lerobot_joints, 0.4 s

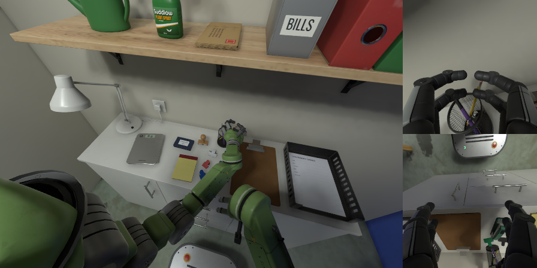R joints -40 -55 69 108 107 150 65, 305 -72 109, 23 -5 -97, 4 100 -4, 126, tips 18 -74 147, 18 74 147, -18 74 147, -18 -74 147. L joints -29 6 26 67 -54 -42 141, 719 3 153, 99 7 -13, 1 -91 -41, 11, tips 18 14 131, 18 -13 131, -18 -13 131, -18 13 131. Torso joints 684. Camera 109 20 729, 64 17 -74, 26 -97 0
{"right_j1.pos": -39.9, "right_j2.pos": -55.3, "right_j3.pos": 69.5, "right_j4.pos": 108.4, "right_j5.pos": 106.7, "right_j6.pos": 149.6, "right_j7.pos": 65.0, "right_grip.pos": 100, "right_thumb_x.pos": 18.4, "right_thumb_y.pos": -73.8, "right_thumb_z.pos": 146.7, "right_index_x.pos": 18.4, "right_index_y.pos": 73.6, "right_index_z.pos": 146.7, "right_middle_x.pos": -18.4, "right_middle_y.pos": 73.6, "right_middle_z.pos": 146.7, "right_ring_x.pos": -18.4, "right_ring_y.pos": -73.7, "right_ring_z.pos": 146.7, "left_j1.pos": -28.6, "left_j2.pos": 5.9, "left_j3.pos": 25.6, "left_j4.pos": 66.8, "left_j5.pos": -54.4, "left_j6.pos": -41.8, "left_j7.pos": 141.2, "left_grip.pos": 9, "left_thumb_x.pos": 18.4, "left_thumb_y.pos": 14.4, "left_thumb_z.pos": 130.5, "left_index_x.pos": 18.4, "left_index_y.pos": -12.7, "left_index_z.pos": 130.9, "left_middle_x.pos": -18.4, "left_middle_y.pos": -12.5, "left_middle_z.pos": 131.0, "left_ring_x.pos": -18.4, "left_ring_y.pos": 13.0, "left_ring_z.pos": 131.1, "t1.pos": 683.6}

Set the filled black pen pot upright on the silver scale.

{"right_j1.pos": -39.8, "right_j2.pos": -55.2, "right_j3.pos": 69.5, "right_j4.pos": 108.2, "right_j5.pos": 106.8, "right_j6.pos": 149.6, "right_j7.pos": 65.0, "right_grip.pos": 100, "right_thumb_x.pos": 18.4, "right_thumb_y.pos": -73.8, "right_thumb_z.pos": 146.7, "right_index_x.pos": 18.4, "right_index_y.pos": 73.6, "right_index_z.pos": 146.7, "right_middle_x.pos": -18.4, "right_middle_y.pos": 73.6, "right_middle_z.pos": 146.7, "right_ring_x.pos": -18.4, "right_ring_y.pos": -73.6, "right_ring_z.pos": 146.7, "left_j1.pos": -31.9, "left_j2.pos": -5.3, "left_j3.pos": 28.9, "left_j4.pos": 77.2, "left_j5.pos": -44.7, "left_j6.pos": -48.3, "left_j7.pos": 149.6, "left_grip.pos": 46, "left_thumb_x.pos": 18.4, "left_thumb_y.pos": 38.9, "left_thumb_z.pos": 141.1, "left_index_x.pos": 18.4, "left_index_y.pos": -37.3, "left_index_z.pos": 141.1, "left_middle_x.pos": -18.4, "left_middle_y.pos": -37.4, "left_middle_z.pos": 141.1, "left_ring_x.pos": -18.4, "left_ring_y.pos": 37.3, "left_ring_z.pos": 141.2, "t1.pos": 683.6}
